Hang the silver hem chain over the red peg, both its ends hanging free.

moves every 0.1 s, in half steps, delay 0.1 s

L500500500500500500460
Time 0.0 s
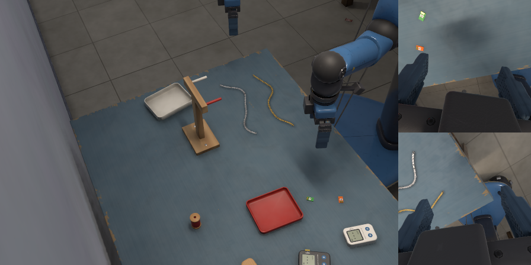C551 R507756576500600500500500600094e576706614 L559756456499600500500500600094e610723513

L494500510500508500460
L486502523500518500460
L473506543500528500500
L456510566500536500500
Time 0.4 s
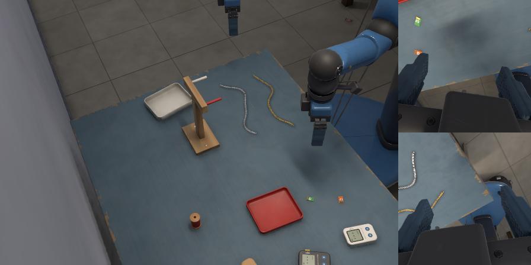C551 R507756576500600500500500600094e576706614 L557757459499600500509500600090e609723514

L446514582500542500460
L438520592500546500461
L436524597500550500500
L436526597500554500500
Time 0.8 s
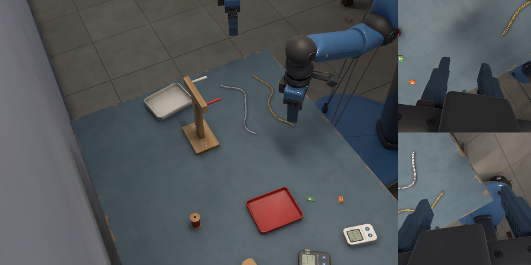C551 R507756576500600500500500600094e576706614 L544761478500600499542501591033e608724521

L436530597502556501500
L435534595502558501500
L437540594500558500500
L438544592500556500500
